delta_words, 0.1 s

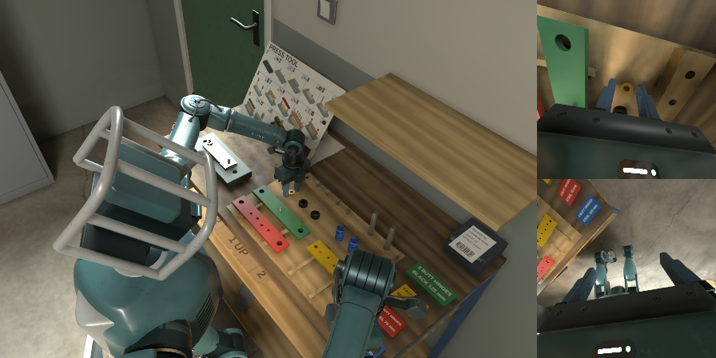R 137 718 322, 0 100 0, 14 0 -99, 110. L 77 1032 972, 0 100 0, 81 0 59, 36. Base. Camera 1055, 0 71 70, 100 0 0

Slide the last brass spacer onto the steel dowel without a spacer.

R right 0 L right 1 tipaway 0 close 26 B500500500
